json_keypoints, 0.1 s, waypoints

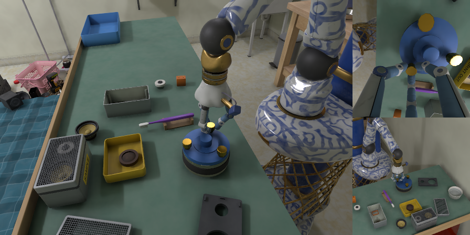R 443 45 969, 0 0 -100, 91 -42 0, 18, tips 0 -17 146, 15 9 146, -14 9 146. Base. Camera 684 469 1413, -24 -72 -65, -94 35 -4
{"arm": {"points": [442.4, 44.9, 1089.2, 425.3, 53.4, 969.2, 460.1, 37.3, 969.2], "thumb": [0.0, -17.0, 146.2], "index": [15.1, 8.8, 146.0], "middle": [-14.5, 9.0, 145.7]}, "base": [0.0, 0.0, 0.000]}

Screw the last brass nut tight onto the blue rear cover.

{"arm": {"points": [442.8, 46.1, 1089.2, 434.1, 53.8, 969.2, 452.3, 39.0, 969.3], "thumb": [0.0, -0.8, 137.9], "index": [-5.0, -3.1, 134.0], "middle": [3.9, -3.2, 134.3]}, "base": [-0.6, -0.2, 0.000]}
